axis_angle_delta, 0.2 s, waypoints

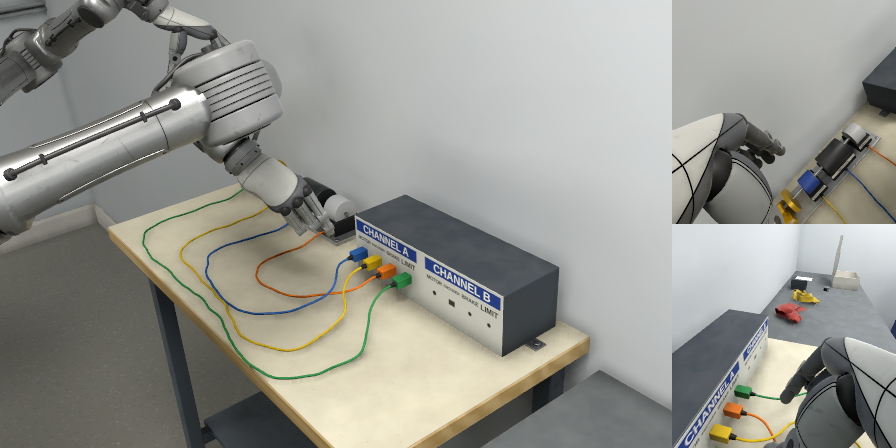R 629 -17 152, 49 8 -87, 17 -99 0, 27, tips 14 21 134, 16 81 136, 7 47 80, -11 44 71. L 543 348 317, 0 0 -100, -100 0 0, 104, tips 9 10 133, 25 -112 135, 7 -113 135, -11 -113 131. Camera 302 -1044 703, 29 84 -46, 93 -37 -8

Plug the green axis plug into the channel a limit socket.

done
